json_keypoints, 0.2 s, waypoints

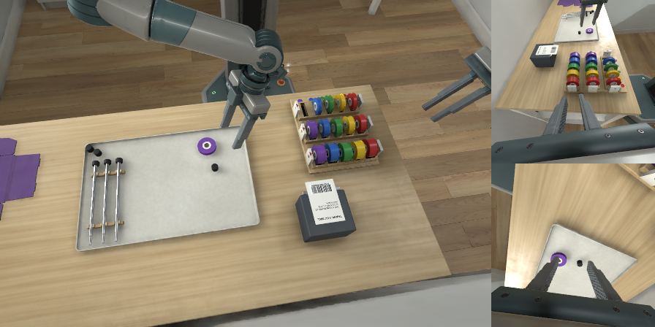R 605 -208 97, 15 -34 -93, 97 25 7, 69. L 682 314 166, 9 -66 -74, -99 -12 0, 28. Base. Camera 1021 -265 786, -42 10 -90, 20 98 2
{"right": {"points": [587.0, -167.4, 208.6, 562.3, -218.9, 94.1, 648.0, -196.7, 100.0]}, "left": {"points": [671.5, 393.7, 255.5, 657.9, 311.2, 166.2, 705.5, 317.1, 166.4]}, "base": [0.0, 0.0, 0.000]}

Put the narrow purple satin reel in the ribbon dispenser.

{"right": {"points": [564.4, -189.9, 180.4, 546.0, -270.3, 82.6, 630.3, -243.0, 84.4]}, "left": {"points": [671.4, 393.9, 255.4, 657.8, 311.5, 166.0, 705.5, 317.3, 166.3]}}
